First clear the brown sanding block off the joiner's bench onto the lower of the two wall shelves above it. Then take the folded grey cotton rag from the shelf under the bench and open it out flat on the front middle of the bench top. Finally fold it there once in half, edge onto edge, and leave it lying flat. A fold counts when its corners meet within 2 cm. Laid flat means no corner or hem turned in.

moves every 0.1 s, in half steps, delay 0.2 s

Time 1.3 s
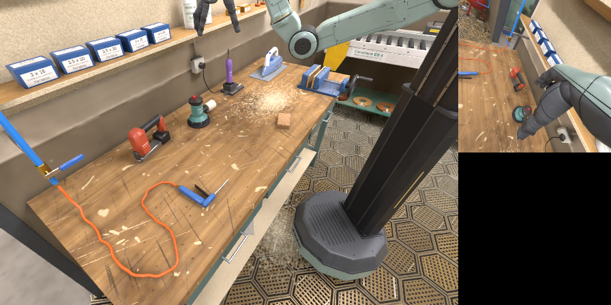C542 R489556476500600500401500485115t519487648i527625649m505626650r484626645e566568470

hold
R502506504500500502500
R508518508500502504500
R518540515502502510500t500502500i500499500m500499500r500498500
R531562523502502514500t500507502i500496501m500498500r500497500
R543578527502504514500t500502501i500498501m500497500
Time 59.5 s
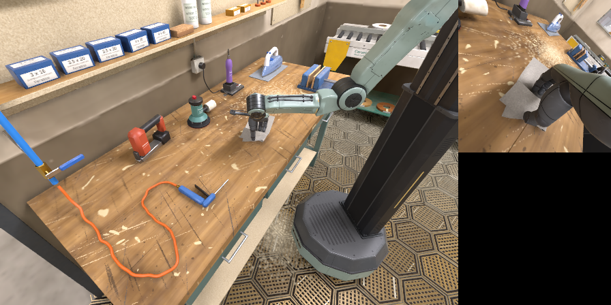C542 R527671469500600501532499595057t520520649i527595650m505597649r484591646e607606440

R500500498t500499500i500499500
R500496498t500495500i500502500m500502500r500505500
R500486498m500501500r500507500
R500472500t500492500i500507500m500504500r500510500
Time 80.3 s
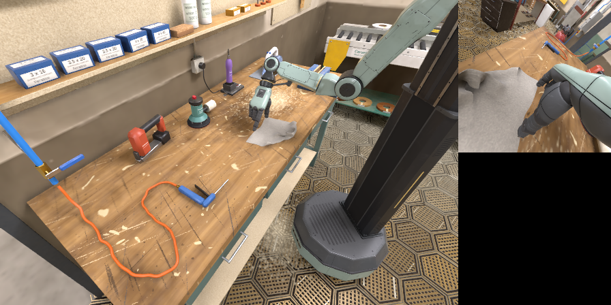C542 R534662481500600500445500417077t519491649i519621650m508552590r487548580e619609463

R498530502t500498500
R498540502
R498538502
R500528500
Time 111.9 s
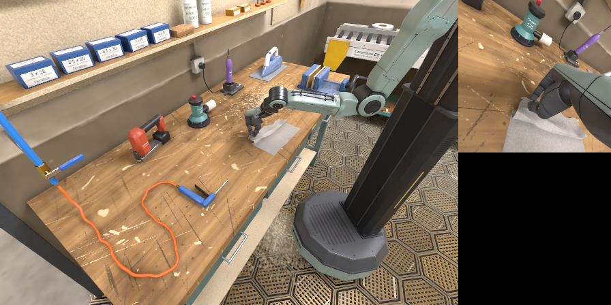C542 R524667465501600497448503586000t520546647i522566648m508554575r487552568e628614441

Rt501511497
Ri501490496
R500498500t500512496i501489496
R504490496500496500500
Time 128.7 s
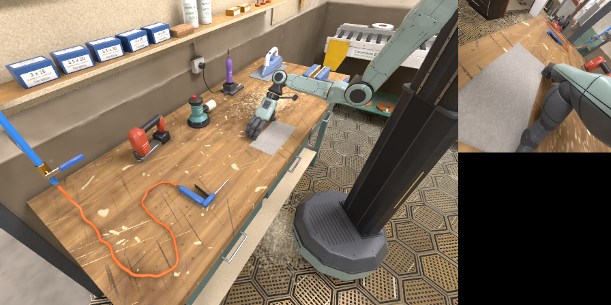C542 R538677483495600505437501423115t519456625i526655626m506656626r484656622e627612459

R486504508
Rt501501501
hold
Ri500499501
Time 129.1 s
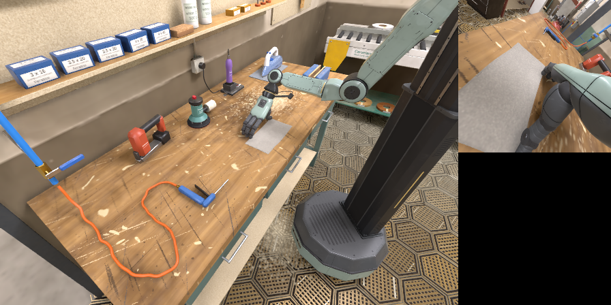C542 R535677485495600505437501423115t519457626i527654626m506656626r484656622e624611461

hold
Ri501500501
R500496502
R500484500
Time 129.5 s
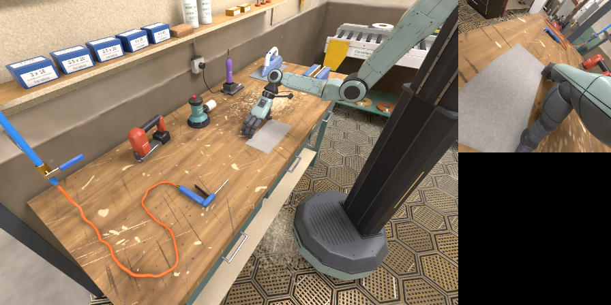C542 R535677485495600505437500423115t519456626i527655626m506656626r484656622e624611461

R500466500
R504452498500502500500t500499499i500501499
R514440492498512498500
R526432485496522496500
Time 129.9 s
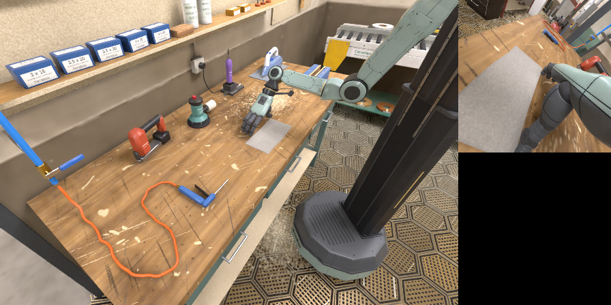C542 R535670485494600505436500423115t520457626i528654627m506656626r484656622e625611460

R533426481496528496500
R537422479496530498500
R539422479496532498500
R539424479496532496500
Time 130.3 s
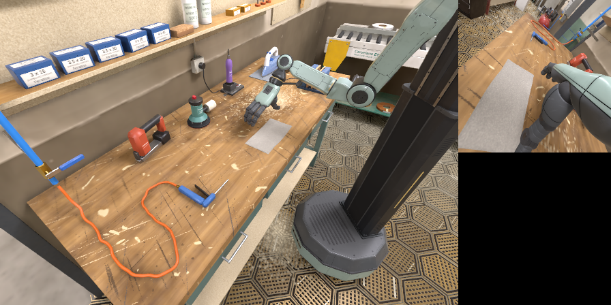C542 R543652480497600503420499439115t519457626i528655626m506656626r484656622e633614455

R533430481496530496500
R528438483496524496500
R522456487496518496500
R512474494498510498500
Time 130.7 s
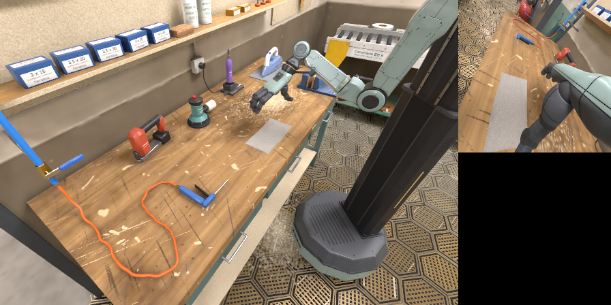C542 R549638476499600501410499456115t519457626i528655626m506656626r484656622e640616450

R506490496498504498500
hold
hold
hold
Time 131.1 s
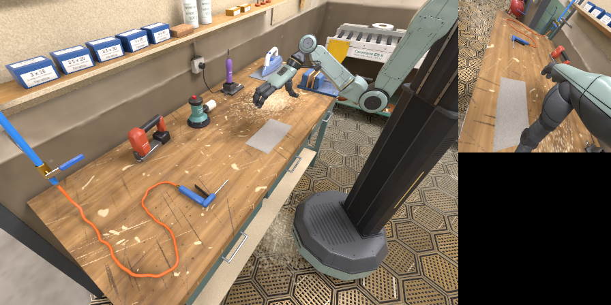C542 R551635475500600500408500460115t519457626i528655626m506656626r484656622e640616449

hold
hold
hold
hold
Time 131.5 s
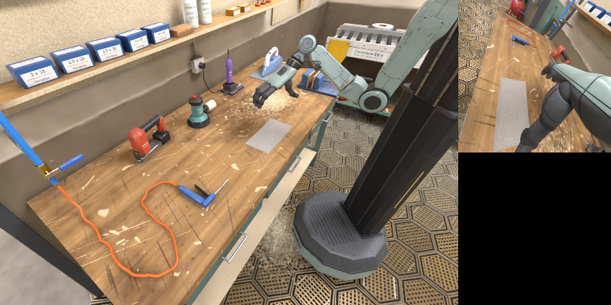C542 R551635475500600500408500460115t519457626i528655626m506656626r484656622e640616449

hold
hold
hold
hold
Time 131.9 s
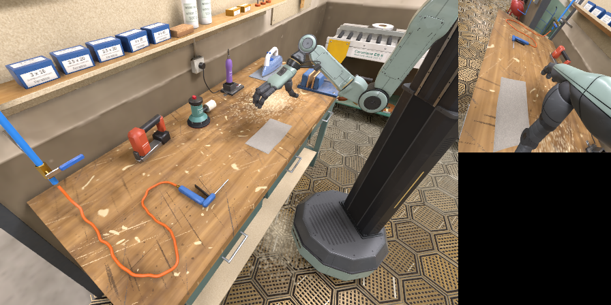C542 R551635475500600500408500460115t519457626i528655626m506656626r484656622e640616449

hold
hold
hold
hold
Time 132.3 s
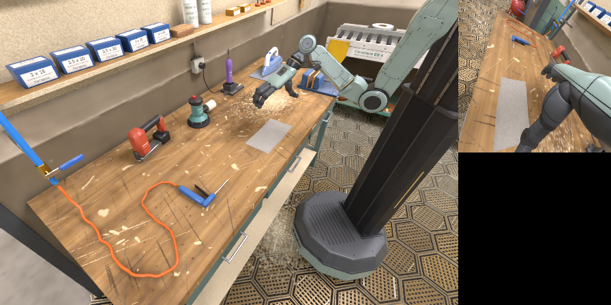C542 R551635475500600500408500460115t519457626i528655626m506656626r484656622e640616449

hold
hold
hold
hold
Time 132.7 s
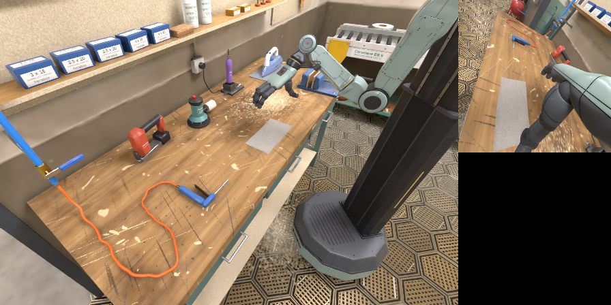C542 R551635475500600500408500460115t519457626i528655626m506656626r484656622e640616449

done
